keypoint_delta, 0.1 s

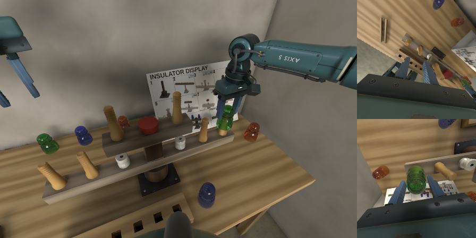R 167 327 423, -2 100 -1, -90 -2 -45, 55. L -300 153 252, 1 100 0, 70 0 72, 34. Base. Head 0 40. Camera 533, 0 64 76, 100 0 0

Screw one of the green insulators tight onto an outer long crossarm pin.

R500500499491500481509500523 B500500500 E501501
